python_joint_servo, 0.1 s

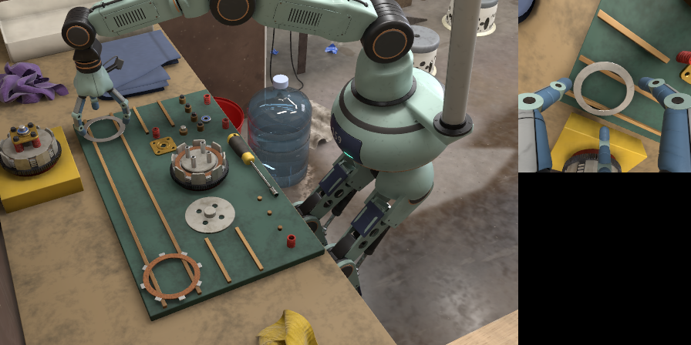R joints 21 59 39 4 73 -111, 623 -245 63, 0 0 -100, 2 100 0, 107, tips 0 -61 147, 54 31 147, -54 31 147. Torso joints 228. Base. Camera 785 989 940, -33 -67 -67, -90 44 0
arm.servo_j([0.366, 1.022, 0.683, 0.063, 1.280, -1.933])
arm.gripper.move(0.107)
arm.move_thumb(0.000, -0.061, 0.147)
arm.move_index(0.054, 0.031, 0.147)
arm.move_middle(-0.054, 0.031, 0.147)
torso.move(0.228)
base.move(0.000, 0.000, 0.000)

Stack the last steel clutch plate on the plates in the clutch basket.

arm.servo_j([0.364, 1.044, 0.695, 0.064, 1.245, -1.934])
arm.gripper.move(0.108)
